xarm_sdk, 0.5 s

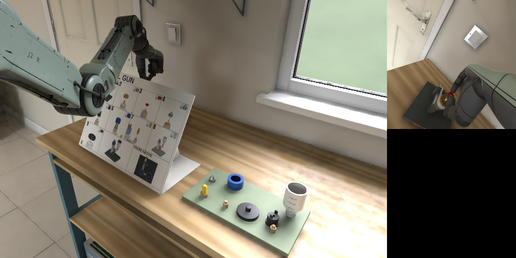R 721 429 188, 6 2 -100, 93 37 6, 5, tips 23 38 129, 24 70 131, 8 53 78, -13 51 69. Camera 85 -442 565, 62 61 -49, 71 -71 2
arm.set_servo_cartesian([720.8, 429.2, 188.3, 176.3, 0.4, 111.8])
arm.set_gripper_position(36)
arm.move_thumb(22.5, 37.9, 128.6)
arm.move_index(24.1, 70.5, 130.7)
arm.move_middle(7.9, 53.4, 78.1)
arm.move_ring(-13.5, 50.5, 68.9)

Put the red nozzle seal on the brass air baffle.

arm.set_servo_cartesian([721.2, 427.9, 183.2, 177.3, -0.2, 112.0])
arm.set_gripper_position(0)
arm.move_thumb(23.2, 41.0, 127.0)
arm.move_index(24.2, 66.6, 128.7)
arm.move_middle(7.9, 53.2, 78.5)
arm.move_ring(-13.5, 50.6, 68.9)
